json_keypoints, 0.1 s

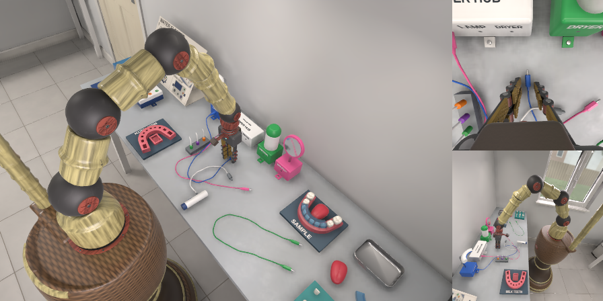R 614 -55 22, 6 0 -100, -17 -99 -1, 30. Base. Camera -62 -552 1066, 51 39 -77, 63 -78 2
{"arm": {"points": [606.6, -54.2, 141.4, 617.8, -29.9, 21.8, 609.3, -79.3, 21.4]}, "base": [0.0, 0.0, 0.000]}

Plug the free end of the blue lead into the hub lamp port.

{"arm": {"points": [606.3, -53.6, 137.9, 617.5, -29.7, 18.2, 609.0, -79.1, 18.0]}, "base": [-0.1, 0.0, 0.000]}
